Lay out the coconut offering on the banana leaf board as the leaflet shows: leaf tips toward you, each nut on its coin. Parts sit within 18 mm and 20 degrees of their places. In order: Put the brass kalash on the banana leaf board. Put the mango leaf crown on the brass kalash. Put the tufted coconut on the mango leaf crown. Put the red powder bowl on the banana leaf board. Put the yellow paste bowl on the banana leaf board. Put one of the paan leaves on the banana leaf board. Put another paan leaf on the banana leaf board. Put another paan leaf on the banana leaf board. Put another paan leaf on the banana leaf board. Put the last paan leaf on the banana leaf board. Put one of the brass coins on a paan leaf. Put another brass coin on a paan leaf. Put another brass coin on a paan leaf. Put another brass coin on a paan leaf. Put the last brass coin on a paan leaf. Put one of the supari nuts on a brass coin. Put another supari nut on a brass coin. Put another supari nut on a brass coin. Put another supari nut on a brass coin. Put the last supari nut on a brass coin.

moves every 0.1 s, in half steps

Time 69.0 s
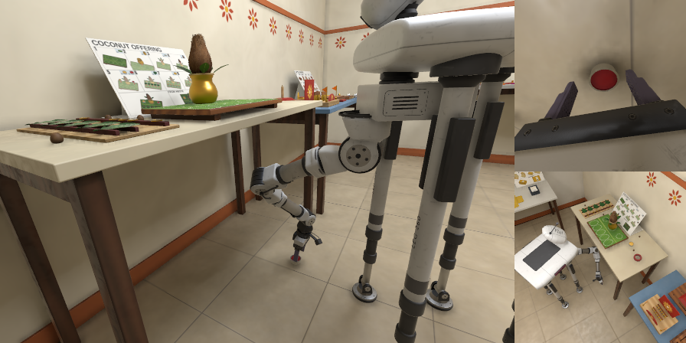C520 R542707507485598510447501415080e501586461

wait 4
R502500501
R501500503
hold
hold
hold
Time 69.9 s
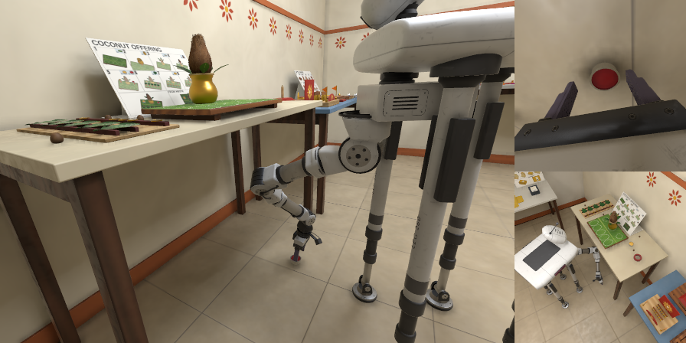C520 R542707507485598510447501415080e501586461

R487518501
R476536503499498502500e507528486
R478542504e509542475
R486536503e510538478
R493522500
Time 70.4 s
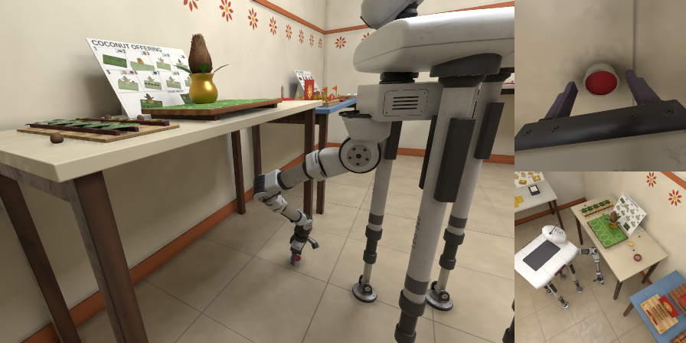C520 R538714508485598509448500415080e503592457

hold
hold
R500500500500500500466
hold
hold
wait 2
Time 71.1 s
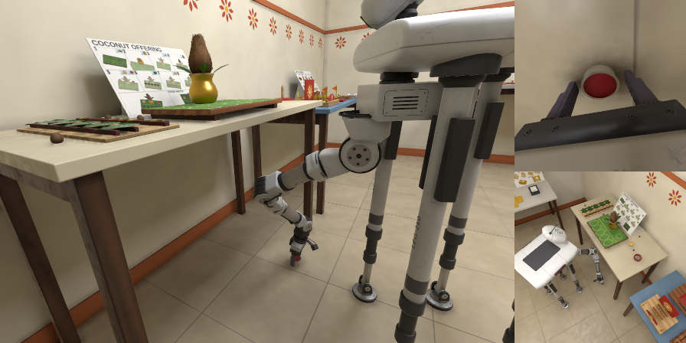C520 R538715508485598509448500415068e503593457

hold
hold
hold
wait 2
R507480504500500500490
R514460512
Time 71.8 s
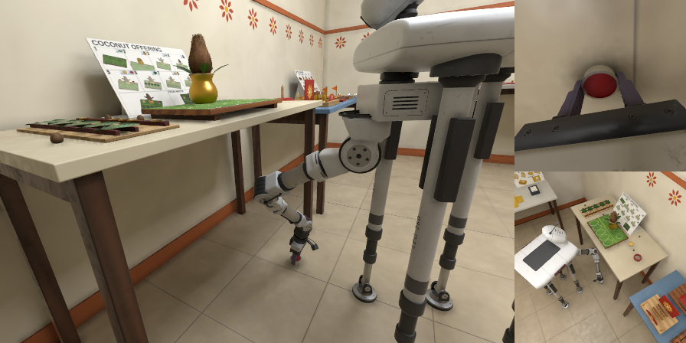C520 R538714508485598509448500415052e503592457

R536444529500498500500
R557444545
R575452557498496499500
R583462563498496499500
R586474565500496500500
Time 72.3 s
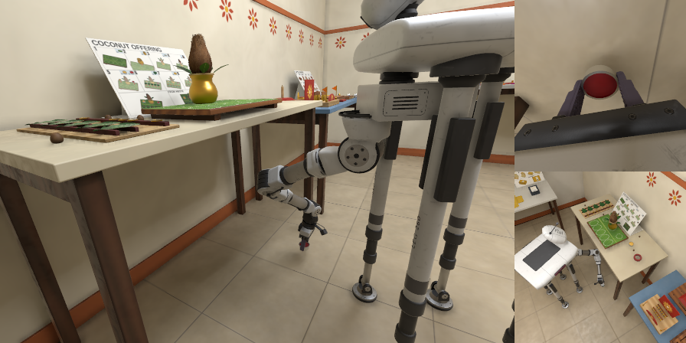C520 R553701520485599508450499413052e508589467

R588480566500496500500
R588484566500494500500
R589484564500494500500
R590484563500494500500
R590482563502492501500
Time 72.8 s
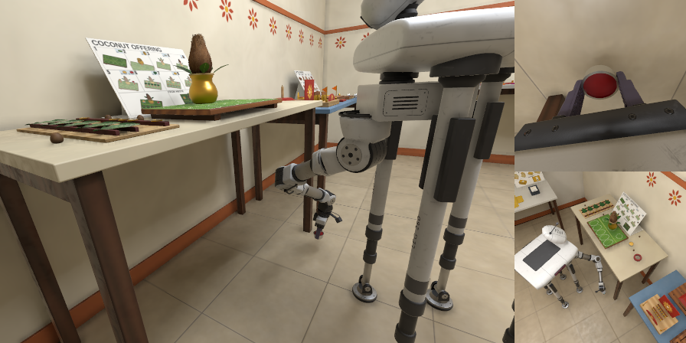C520 R576697537484599507454499411052e527592482

R590480560502492501500
R591478558501490498500
R592474557500490500500
R591472554500488500500
R589470547500486500500
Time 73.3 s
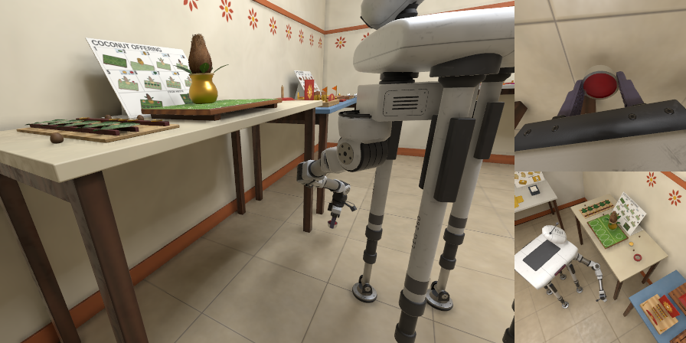C520 R600690552484598506462499407052e552591493

R580470542500486500500
R567474533502488501500
R548480522502492501500
R526488512
R508494506501498498500
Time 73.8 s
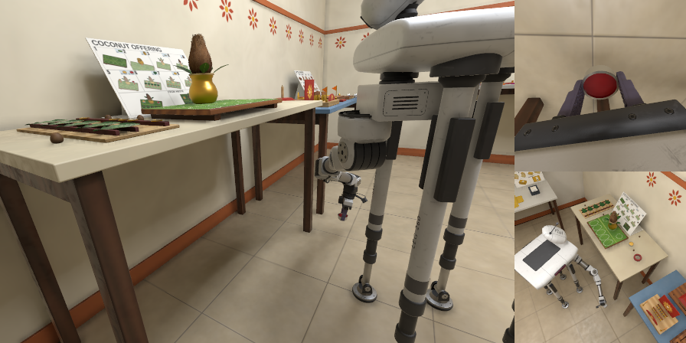C520 R615684560483598505471500404052e570589496

hold
R498500499500500500500
hold
R500498500
R500490500e501496498
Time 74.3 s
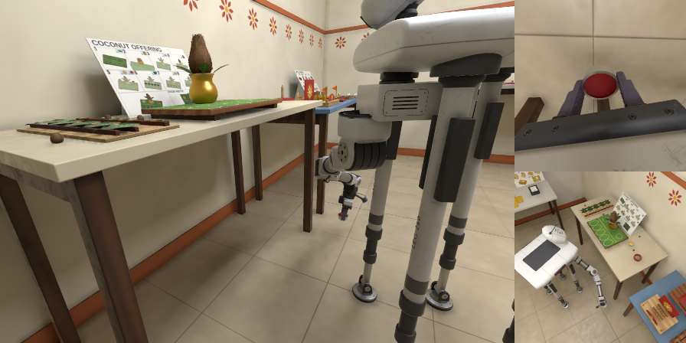C520 R615684560483598505471500404052e570588496

R500482500e501486498
R500476500e501476498
R499472502e502470501
R500464500e500464500
R500456500e500458500
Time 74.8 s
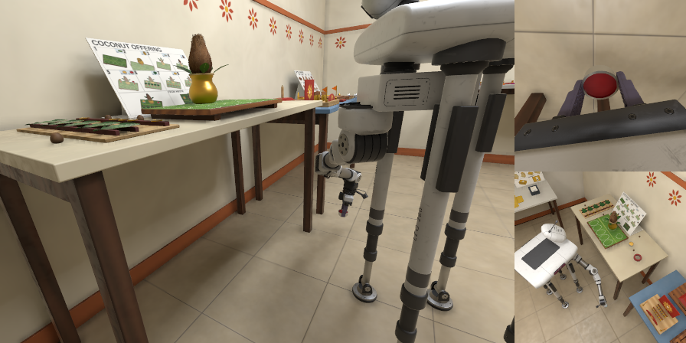C520 R615678560483598505471500404052e570582496

R500450500e499452502
R500446500e496450502
R500446500e496450502
R500446500e496450502
R500452500e500454500
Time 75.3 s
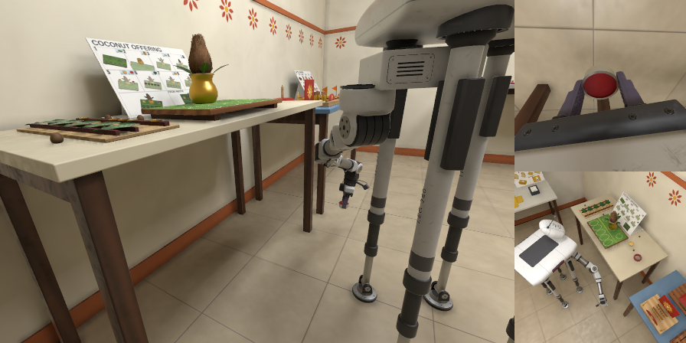C520 R615664560483598505471500404052e569570496

R500452500e500454500
R500454500e500454500
R500456500e500456500
R500458500e500458500
R500458500e500458500
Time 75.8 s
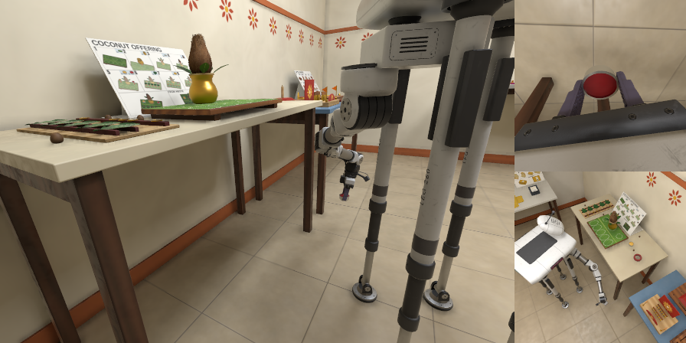C520 R615653560483598505471500404052e569558496

R500458500e500458500
R500458500e501458498
R500456500e500456500
R500456500e500456500
R500456500e500456500
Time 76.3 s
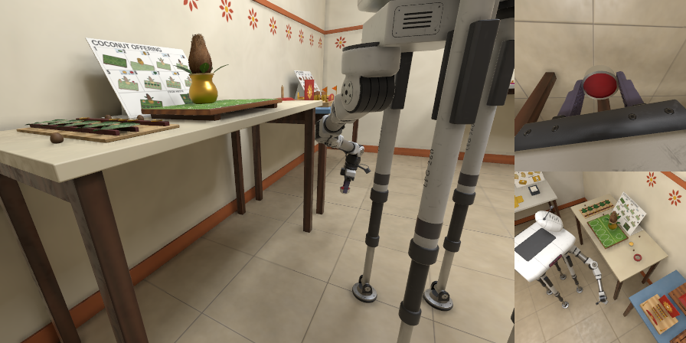C520 R615642560483598505471500404052e569547496

R500454500e500454500
R500454500e500454500
R500456500e500456500
R500458500e500458500
R500458500e500458500
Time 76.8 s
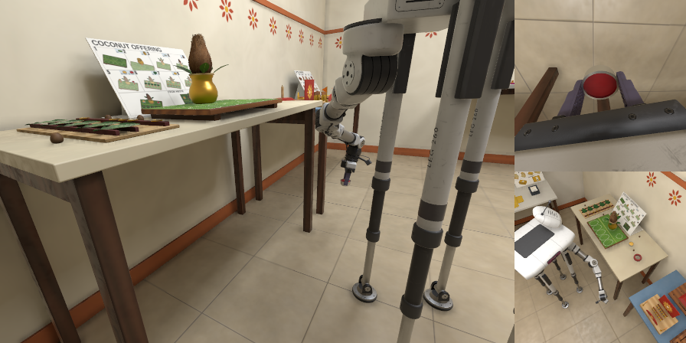C520 R615630560483598505471500404052e569536496

R500458500e502458501
R500458500e500458500
R500460500e500458500
R500458500e500458500
R500456500e500456500
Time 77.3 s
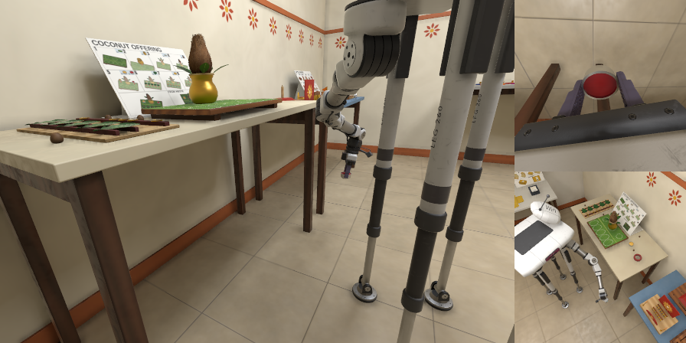C520 R615620560483598505471500404052e569525496

R501454498e500456500
R500454500e500454500
R500454500e500454500
R500456500e500454500
R500456500e500456500
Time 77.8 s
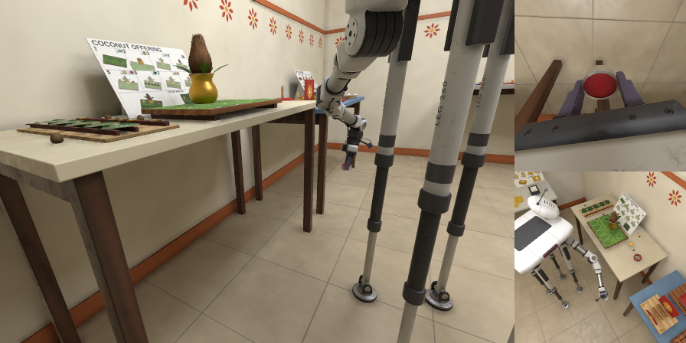C520 R615608560483598505471500404052e569514496

R500456500e500456500
R500454500e500456500
R500454500e500454500
R500454500e500454500
R500454500e500454500
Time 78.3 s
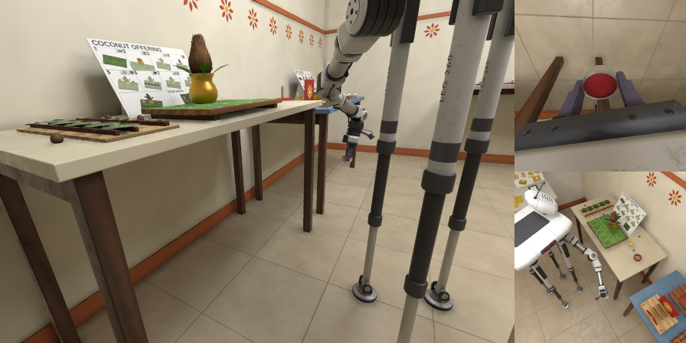C520 R615597560483598505471500404052e569502496

R500454500e500456500
R500458500e503456499
R500464500e506458499
R500470500e508462498
R500476500e504472498
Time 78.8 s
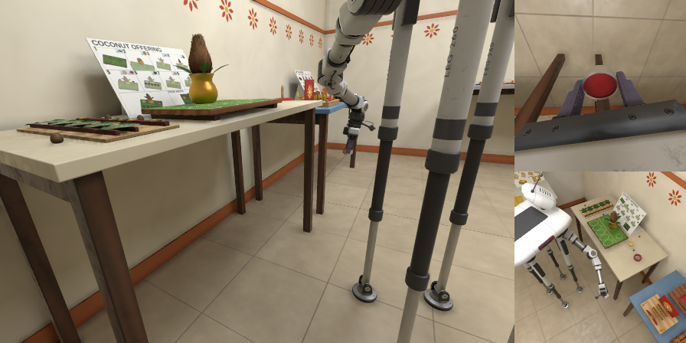C520 R615587560483598505471500404052e570491496

R500482500e501484498
Re500492500
hold
hold
hold
